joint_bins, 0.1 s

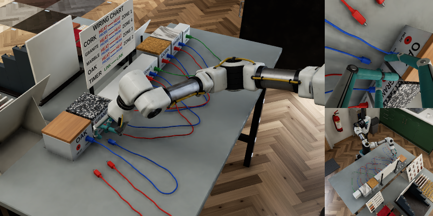R joints 75 22 -74 89 46 -89 71, 763 -69 66, 46 -7 -88, 87 -14 47, 39, tips 0 37 173, 18 10 199, -17 10 199. Torso joints 331. Base. Camera 246 740 936, 28 -73 -62, -93 -36 0

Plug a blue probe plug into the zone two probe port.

128 130 129 132 129 124 130 57 128 128 128 128 128 128 128 128 128 128 128 128 128
